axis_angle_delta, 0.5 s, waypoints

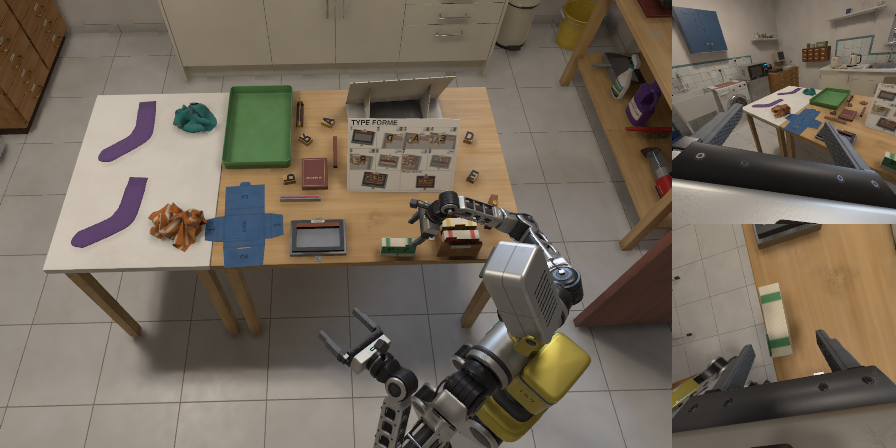R 532 -137 124, 29 33 -90, 74 -67 -1, 86. L 368 365 447, 100 1 -7, -2 -94 -33, 110. Base. Camera 42 670 1651, 39 -35 -85, -67 -74 0

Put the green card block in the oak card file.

right position: 1.5 3.2 -0.6; rotation: 0.25 -0.41 -0.88 0.4; gripper: 8.6
left position: 0.0 0.0 0.0; rotation: 0.18 -0.54 -0.82 0.1
base: 0.0 0.0 0.0
